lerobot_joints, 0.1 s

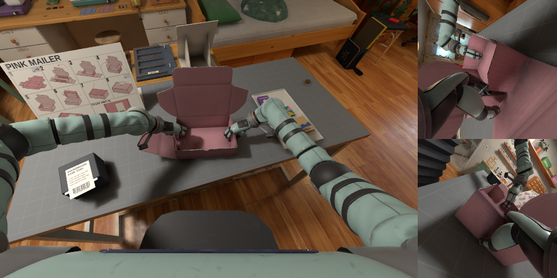R joints 37 21 -25 62 106 -92 -54, 477 -101 16, -1 16 -99, -9 98 16, 3, tips 14 35 104, 17 50 105, 4 51 104. L joints 56 53 -80 94 79 -25 -32, 488 137 43, 40 2 -92, -10 100 -2, 29, tips 13 -19 104, 18 -60 105, 4 -60 105. Torso joints 348. Base. Head 0 55. Camera 82 1 626, 54 0 -84, 0 -100 0
{"right_j1.pos": 37.2, "right_j2.pos": 20.5, "right_j3.pos": -24.9, "right_j4.pos": 61.9, "right_j5.pos": 105.8, "right_j6.pos": -91.6, "right_j7.pos": -53.8, "right_grip.pos": 4, "right_thumb_x.pos": 13.5, "right_thumb_y.pos": 34.9, "right_thumb_z.pos": 103.6, "right_index_x.pos": 17.4, "right_index_y.pos": 50.4, "right_index_z.pos": 104.6, "right_middle_x.pos": 3.8, "right_middle_y.pos": 51.2, "right_middle_z.pos": 103.5, "left_j1.pos": 55.6, "left_j2.pos": 53.0, "left_j3.pos": -80.2, "left_j4.pos": 93.7, "left_j5.pos": 78.7, "left_j6.pos": -25.2, "left_j7.pos": -32.1, "left_grip.pos": 36, "left_thumb_x.pos": 12.8, "left_thumb_y.pos": -18.6, "left_thumb_z.pos": 103.9, "left_index_x.pos": 18.0, "left_index_y.pos": -60.3, "left_index_z.pos": 105.0, "left_middle_x.pos": 3.8, "left_middle_y.pos": -60.1, "left_middle_z.pos": 105.0, "t1.pos": 348.1, "forward.pos": 0.0, "left.pos": 0.0, "turn_left.pos": 0.0, "pan.pos": 0.1, "tilt.pos": 54.9}

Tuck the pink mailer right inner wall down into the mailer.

{"right_j1.pos": 37.3, "right_j2.pos": 20.2, "right_j3.pos": -24.8, "right_j4.pos": 61.0, "right_j5.pos": 105.7, "right_j6.pos": -91.5, "right_j7.pos": -54.6, "right_grip.pos": 0, "right_thumb_x.pos": 18.5, "right_thumb_y.pos": 66.4, "right_thumb_z.pos": 84.6, "right_index_x.pos": 16.5, "right_index_y.pos": 28.3, "right_index_z.pos": 93.6, "right_middle_x.pos": 3.8, "right_middle_y.pos": 45.2, "right_middle_z.pos": 101.5, "left_j1.pos": 55.7, "left_j2.pos": 52.7, "left_j3.pos": -80.3, "left_j4.pos": 93.1, "left_j5.pos": 79.0, "left_j6.pos": -24.9, "left_j7.pos": -32.9, "left_grip.pos": 36, "left_thumb_x.pos": 12.8, "left_thumb_y.pos": -17.8, "left_thumb_z.pos": 103.9, "left_index_x.pos": 18.1, "left_index_y.pos": -60.4, "left_index_z.pos": 105.1, "left_middle_x.pos": 3.8, "left_middle_y.pos": -60.2, "left_middle_z.pos": 105.0, "t1.pos": 347.9, "forward.pos": 0.0, "left.pos": 0.0, "turn_left.pos": 0.0, "pan.pos": 0.1, "tilt.pos": 54.9}
